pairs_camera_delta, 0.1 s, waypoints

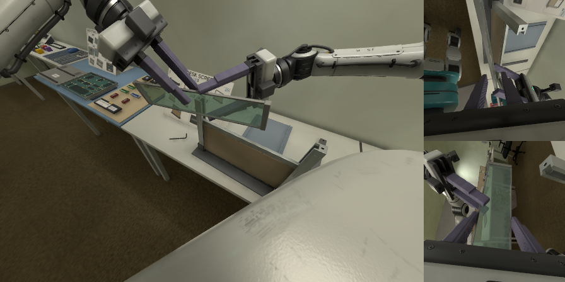R -10 -94 356, -92 40 -2, 20 50 84, 84. L -55 -117 341, 62 56 55, 40 -83 40, 34. Base. Head -28 50. Camera 582, 0 -64 -77

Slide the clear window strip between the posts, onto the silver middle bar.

R: position x=+0 y=+0 z=-1 rotation rx=+0.3 ry=+0.1 rz=+0.0 grip=-10 | L: position x=+0 y=+0 z=+0 rotation rx=+0.6 ry=+0.3 rz=+0.7 grip=-34 | base forward=+0 left=+0 turn_left=+0.0
